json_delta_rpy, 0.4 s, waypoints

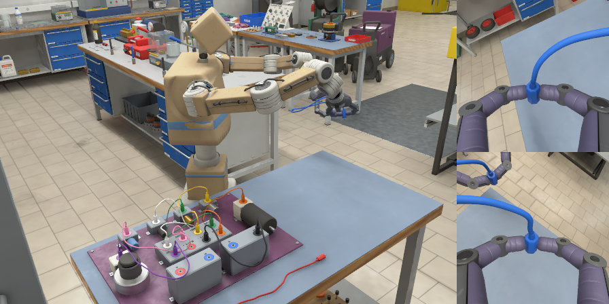R 590 -191 303, 38 59 -71, 92 -32 23, 9, tips 0 -15 130, 0 11 131. L 567 -65 256, 43 -67 -61, -90 -37 -23, 8, tips 0 13 128, 0 -12 130. Base. Camera 267 -1730 906, -8 89 -44, 100 7 -4

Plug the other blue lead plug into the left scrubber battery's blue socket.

{"right": {"position": {"x": 1.0, "y": 3.5, "z": 0.2}, "grip": 0.00, "thumb": {"thumb_x": 0.0, "thumb_y": 11.3, "thumb_z": -6.2}, "index": {"index_x": 0.0, "index_y": -19.8, "index_z": -14.9}}, "left": {"position": {"x": 0.9, "y": 3.2, "z": -0.3}, "grip": 0.00, "thumb": {"thumb_x": 0.0, "thumb_y": -21.6, "thumb_z": -16.3}, "index": {"index_x": 0.0, "index_y": 34.1, "index_z": -30.6}}, "base": {"forward": -2.1, "left": -5.1, "turn_left": -0.9}}
